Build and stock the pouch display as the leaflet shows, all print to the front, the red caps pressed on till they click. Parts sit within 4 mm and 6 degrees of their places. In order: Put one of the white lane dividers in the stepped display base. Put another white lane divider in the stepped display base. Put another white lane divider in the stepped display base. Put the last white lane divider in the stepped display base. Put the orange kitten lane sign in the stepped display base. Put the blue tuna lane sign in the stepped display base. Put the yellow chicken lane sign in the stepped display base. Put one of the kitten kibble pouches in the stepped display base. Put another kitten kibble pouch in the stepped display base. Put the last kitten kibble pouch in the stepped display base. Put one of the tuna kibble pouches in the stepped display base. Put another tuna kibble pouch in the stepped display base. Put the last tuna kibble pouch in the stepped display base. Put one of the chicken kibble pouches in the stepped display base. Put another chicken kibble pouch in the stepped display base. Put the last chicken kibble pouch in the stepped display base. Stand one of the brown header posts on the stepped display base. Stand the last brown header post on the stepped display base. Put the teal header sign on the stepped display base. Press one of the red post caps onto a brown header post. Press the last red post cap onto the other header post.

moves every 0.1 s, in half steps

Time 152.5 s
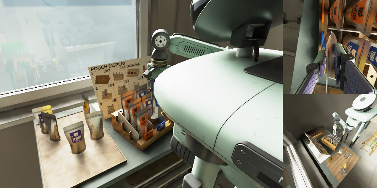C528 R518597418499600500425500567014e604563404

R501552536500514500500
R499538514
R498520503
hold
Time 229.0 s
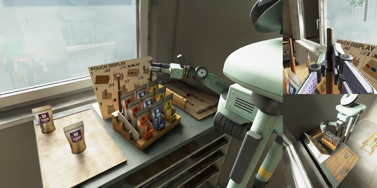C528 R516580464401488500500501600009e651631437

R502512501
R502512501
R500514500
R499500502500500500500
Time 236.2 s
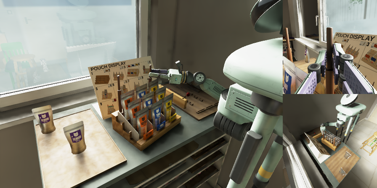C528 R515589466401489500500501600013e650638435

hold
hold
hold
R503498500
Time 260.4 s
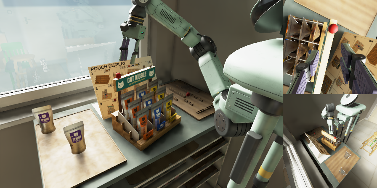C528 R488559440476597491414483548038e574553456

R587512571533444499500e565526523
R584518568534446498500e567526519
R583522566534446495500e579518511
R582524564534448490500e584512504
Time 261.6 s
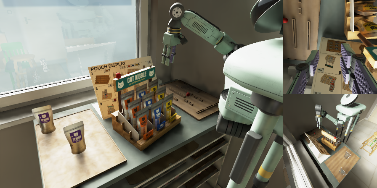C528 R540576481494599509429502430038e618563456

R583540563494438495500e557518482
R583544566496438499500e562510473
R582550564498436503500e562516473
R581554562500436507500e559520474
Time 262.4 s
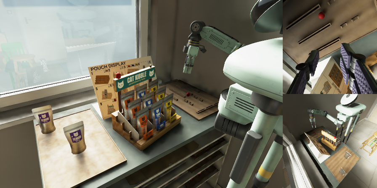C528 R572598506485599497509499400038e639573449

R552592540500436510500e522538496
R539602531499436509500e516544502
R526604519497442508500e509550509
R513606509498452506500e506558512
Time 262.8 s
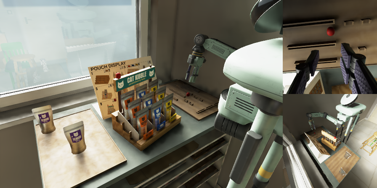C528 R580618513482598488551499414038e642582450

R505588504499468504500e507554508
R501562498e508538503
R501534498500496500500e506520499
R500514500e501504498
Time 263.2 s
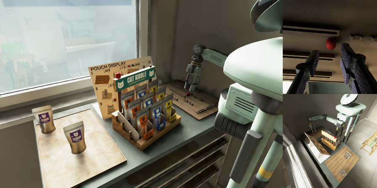C528 R581632513482597485563499422038e643590451

hold
hold
hold
hold
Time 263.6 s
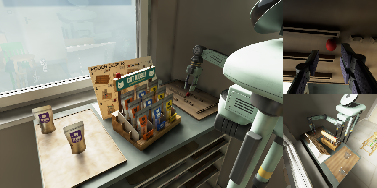C528 R581632513482597485563499422038e643590450

R501512496
R502522494502500501500
R502532497
R501536498
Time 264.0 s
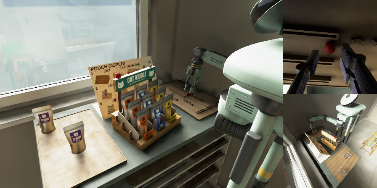C528 R581636513481597485563500422038e645592450

R500534500
R501524498
R500512500
hold
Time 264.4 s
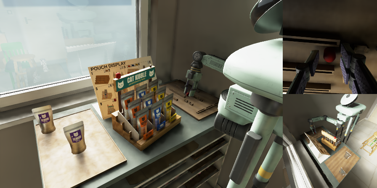C528 R581641512481597485563500422038e645596449

hold
R500500500500502500462
hold
hold
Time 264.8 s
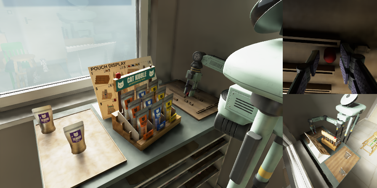C528 R581641513481597485562500421034e645596449

hold
hold
hold
hold
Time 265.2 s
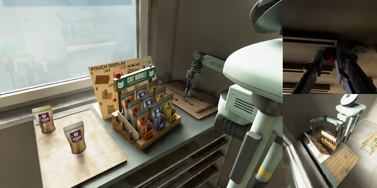C528 R581641512481597485562500421020e645596449

hold
hold
hold
R500494500
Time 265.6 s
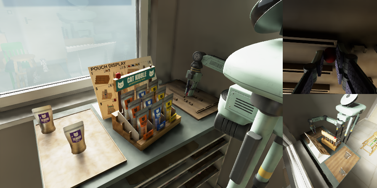C528 R581641512481597485562500421020e645596449

R500484500
R495456496e498476499
R488432493500504500500e492458501
R473410483500508500500e490448500
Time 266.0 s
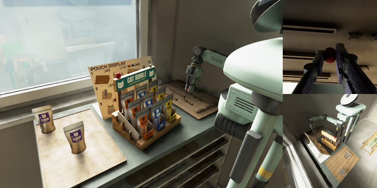C528 R580631512481597486560500420020e645591449

R460406473500510500500e487450501
R448404467500512500500e483450503
R441410462498512499500e479448502
R435416457497512500500e476448502
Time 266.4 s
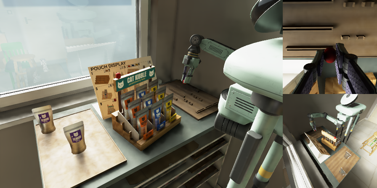C528 R569612504480597488554500416020e641581450

R431418455499512502500e473448503
R428420453499514502500e470452503
R427424451500512500500e466450502
R425428450500512500500e460448503
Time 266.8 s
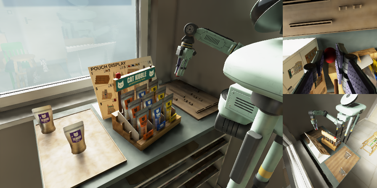C528 R554596494479597490546500411020e635570450

R423428449499512502500e459448502
R423430449499514502500e454450501
R423434449499512502500e449464510
R420434447500512500500e440474518
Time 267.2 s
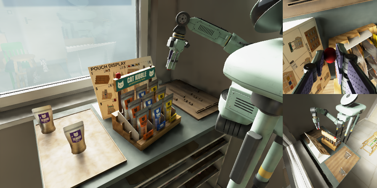C528 R541584485478597491538500408020e626560450

R420436447498512499500e436484523
R420440447500512500500e431480519
R417444447499512502500
R419454448499512502500e432482512
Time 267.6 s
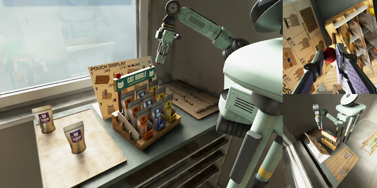C528 R522569473478597493529500404020e612555454

R428470453499510502500e439490512
R452494467
R474510481
R490514493500500500500
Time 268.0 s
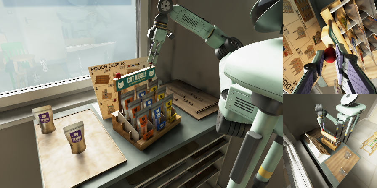C528 R513568466477597493526500403020e604554456

hold
hold
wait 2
R502500501
R504502501
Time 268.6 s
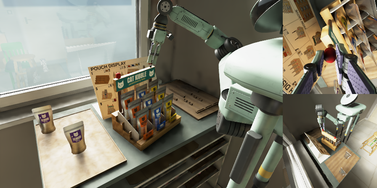C528 R513569466478597493526499403020e604555456

R504506501
R502510501
R500512500
R500512500
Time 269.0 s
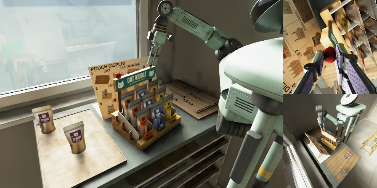C528 R513571466477597493526499403020e605556456

R500510500
R500510500
R500510500
R500510500
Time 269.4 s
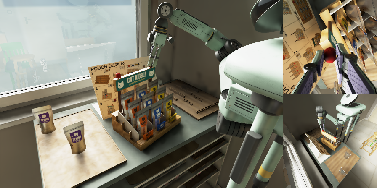C528 R513573466477597493526500403020e605557457

R500504500
R500500500
hold
hold
hold
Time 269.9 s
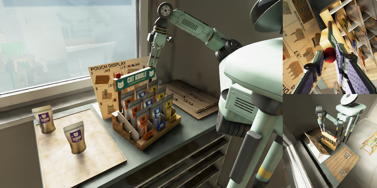C528 R513573466477597494526500403020e605557457

R500500500500500500518
hold
hold
hold
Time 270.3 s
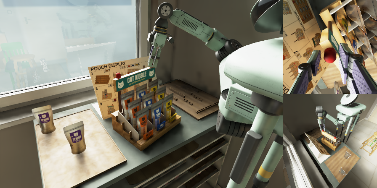C528 R513573466477597494526500403037e605557457

hold
hold
R500494500
R500482500
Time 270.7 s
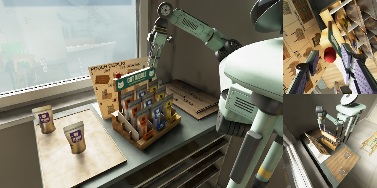C528 R513572466477597494526500403038e605557457

R520472500e508486489
R554466500e536488482
R589470500e564500480
R609482500e581514480
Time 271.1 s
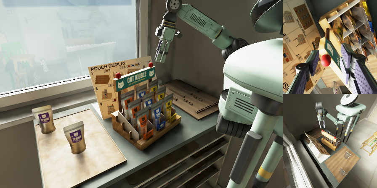C528 R526566466477597494526500403038e611555454

R614496499e588522478
R612504500e584528477
R594512499e570530479
R560518499e547526487
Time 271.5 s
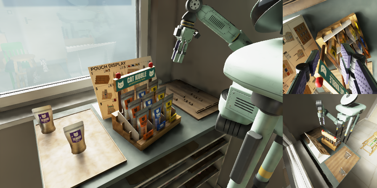C528 R546567467477597494526500403038e629561449

R531518498
R510510500
R503504500
hold
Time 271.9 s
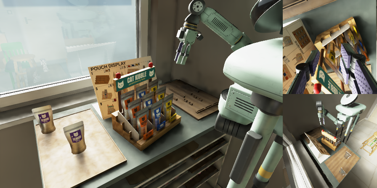C528 R549569466477597494526500403038e632563449

hold
hold
hold
hold
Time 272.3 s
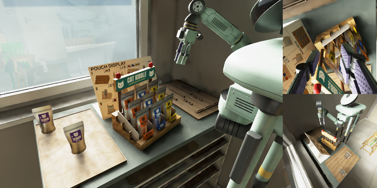C528 R549569466477597494526500403038e632563449

hold
hold
hold
hold
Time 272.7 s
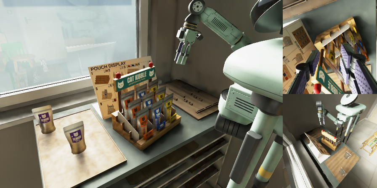C528 R549569466477597494526500403038e632563449

done
